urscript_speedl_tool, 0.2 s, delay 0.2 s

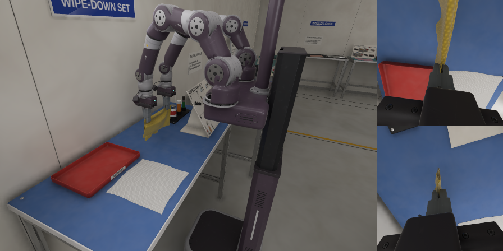R -116 435 1122, 0 100 -1, 88 -1 -47, 2. L -197 438 955, 0 100 0, 88 0 -47, 3. Base. Camera 608, 1 44 90, 100 -2 0

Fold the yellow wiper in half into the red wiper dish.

speedl(in_tool([-0.015, -0.213, 0.003, -0.01, 0.01, -0.04]), a=5) # right
rq_move(255) # right
speedl(in_tool([-0.016, -0.209, 0.005, 0.01, -0.01, -0.02]), a=5) # left
rq_move(240) # left
set_base([0.000, 0.000, 0.00])
